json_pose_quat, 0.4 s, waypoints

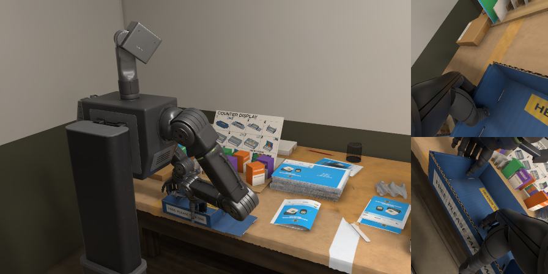R 338 -40 820, -11 -4 -99, 94 32 -11, 74, tips 13 -7 104, 16 78 106, 3 81 105, -10 77 102, -23 78 91. L 424 125 836, -10 -1 -100, -36 -93 5, 4, tips 14 -24 103, 18 -43 106, 5 -39 106, -10 -39 102, -24 -89 84. Base. Camera -857 -834 1672, 81 49 -33, 51 -86 -3
{"right": {"position": [0.338, -0.040, 0.820], "rotation": [0.033, -0.583, -0.811, 0.046], "gripper": 0.074, "thumb": [0.013, -0.007, 0.104], "index": [0.016, 0.078, 0.106], "middle": [0.003, 0.081, 0.105], "ring": [-0.010, 0.077, 0.102], "little": [-0.023, 0.078, 0.091]}, "left": {"position": [0.424, 0.125, 0.836], "rotation": [0.016, 0.981, -0.186, -0.046], "gripper": 0.004, "thumb": [0.014, -0.024, 0.103], "index": [0.018, -0.043, 0.106], "middle": [0.005, -0.039, 0.106], "ring": [-0.010, -0.039, 0.102], "little": [-0.024, -0.089, 0.084]}, "base": [0.000, 0.000, 0.000]}

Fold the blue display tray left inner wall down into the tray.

{"right": {"position": [0.337, -0.041, 0.814], "rotation": [0.039, -0.582, -0.810, 0.057], "gripper": 0.075, "thumb": [0.013, -0.006, 0.105], "index": [0.017, 0.082, 0.105], "middle": [0.004, 0.080, 0.105]}, "left": {"position": [0.424, 0.124, 0.842], "rotation": [0.018, 0.981, -0.187, -0.046], "gripper": 0.000, "thumb": [0.015, -0.047, 0.092], "index": [0.015, -0.022, 0.095], "middle": [0.004, -0.033, 0.103], "ring": [-0.010, -0.038, 0.102], "little": [-0.023, -0.089, 0.084]}}
